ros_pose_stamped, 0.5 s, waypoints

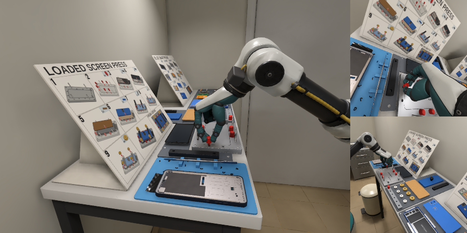R 599 -301 36, 1 0 -100, 87 -50 1, 5, tips 15 36 124, 24 56 126, 6 56 125, -10 43 56, -22 41 51. Base. Camera 651 146 240, 7 -95 -31, -100 -6 -6
pose: {position: {x: 0.5986, y: -0.3008, z: 0.0365}, orientation: {x: 0.866, y: 0.500, z: 0.001, w: 0.004}}
gripper: {position: 0.0050}
thumb: {thumb_x: 0.0146, thumb_y: 0.0361, thumb_z: 0.1239}
index: {index_x: 0.0236, index_y: 0.0562, index_z: 0.1258}
middle: {middle_x: 0.0063, middle_y: 0.0561, middle_z: 0.1249}
ring: {ring_x: -0.0101, ring_y: 0.0434, ring_z: 0.0557}
little: {little_x: -0.0218, little_y: 0.0415, little_z: 0.0512}
base: {forward: 0.0000, left: 0.0000, turn_left: 0.000}

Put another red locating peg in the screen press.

pose: {position: {x: 0.5985, y: -0.3002, z: 0.0303}, orientation: {x: 0.866, y: 0.499, z: 0.001, w: 0.004}}
gripper: {position: 0.0000}
thumb: {thumb_x: 0.0166, thumb_y: 0.0499, thumb_z: 0.1190}
index: {index_x: 0.0216, index_y: 0.0471, index_z: 0.1225}
middle: {middle_x: 0.0060, middle_y: 0.0499, middle_z: 0.1219}
ring: {ring_x: -0.0103, ring_y: 0.0437, ring_z: 0.0554}
little: {little_x: -0.0214, little_y: 0.0414, little_z: 0.0512}
base: {forward: 0.0002, left: 0.0001, turn_left: -0.001}
